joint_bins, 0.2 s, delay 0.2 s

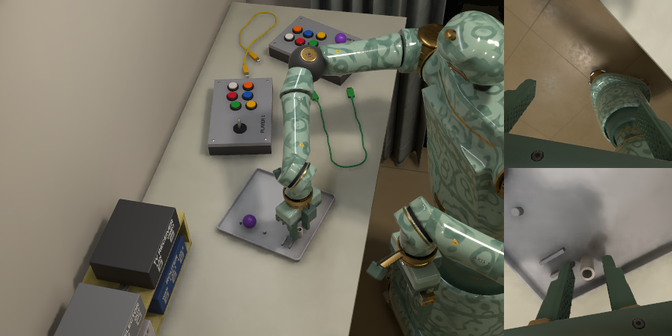R joints 107 12 -110 87 -108 85 -71, 518 -26 32, 0 0 -100, -88 -48 0, 32. L joints 160 67 -125 117 158 -122 87, 409 338 269, 0 0 -100, 0 -100 0, 110. Torso joints 234. Base. Camera 786 951 1426, -11 -65 -75, -96 26 -8

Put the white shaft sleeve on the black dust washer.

127 129 129 128 128 127 128 16 128 128 128 128 128 128 128 255 128 128 128 128
